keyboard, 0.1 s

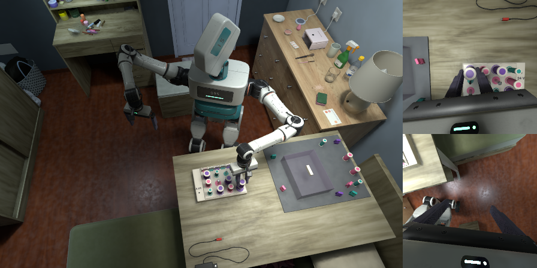R -331 1124 715, 0 100 0, -98 0 22, 128. L 207 1220 415, 7 97 -23, -95 0 -30, 36. Base. Camera 1375, -1 86 50, 100 1 0

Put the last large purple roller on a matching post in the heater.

L> f7 x10
